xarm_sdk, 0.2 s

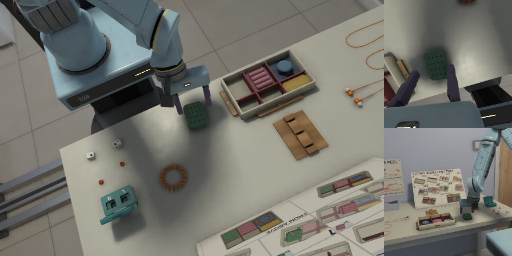R 389 182 828, 41 -8 -91, -18 -98 0, 59. Base. Camera 750 136 1419, -45 7 -89, 40 91 -13
arm.set_servo_cartesian([388.8, 181.8, 827.9, 179.9, -24.6, -10.3])
arm.set_gripper_position(696)
base.move(0.0, 0.0, 0.0)

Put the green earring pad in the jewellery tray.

arm.set_servo_cartesian([394.7, 181.2, 807.3, 180.2, -19.7, -9.9])
base.move(0.0, 0.2, 0.0)
